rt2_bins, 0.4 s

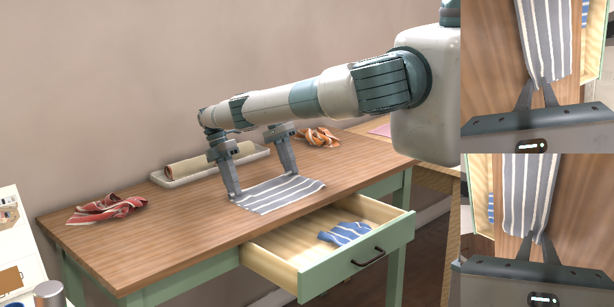R 679 -117 886, -44 0 -90, 90 -1 -44, 24. L 681 146 886, -44 1 -90, -90 0 44, 24. Base. Camera -589 1182 1622, 73 -59 -34, -64 -77 -4

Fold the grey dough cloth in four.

0 128 128 137 129 108 128 202 129 128 137 127 108 128 202 128 128 128
